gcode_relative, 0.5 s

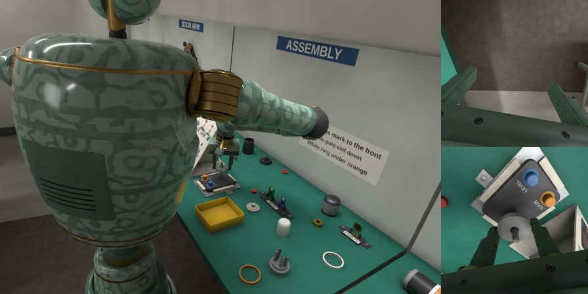R 385 -196 86, 20 5 -98, -25 97 0, 49. L 401 400 180, 0 1 -100, -42 91 1, 110. Base. Camera -535 -384 623, 88 19 -44, 25 -97 8

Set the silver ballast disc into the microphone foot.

T1 G91 G1 X0.1 Y0.2 Z-12.8 A0.0 B0.0 C0.0 S42.7
